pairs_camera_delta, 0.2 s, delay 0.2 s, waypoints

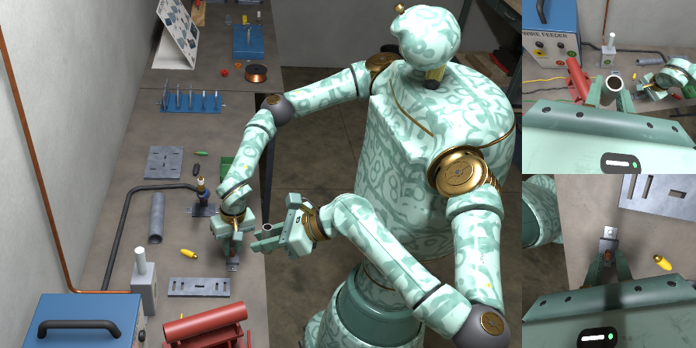R -80 205 1386, -5 78 62, -91 21 -35, 22. L -3 138 1045, -83 30 48, 23 -59 77, 24. Base. Camera 1067, 5 -78 -62

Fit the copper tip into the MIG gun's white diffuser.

R: position x=+0 y=+9 z=+7 rotation rx=+0.5 ry=-6.1 rz=-5.0 | L: position x=+1 y=+0 z=+0 rotation rx=+0.0 ry=+0.2 rz=+0.2 grip=-10 | base forward=+0 left=+0 turn_left=+0.0
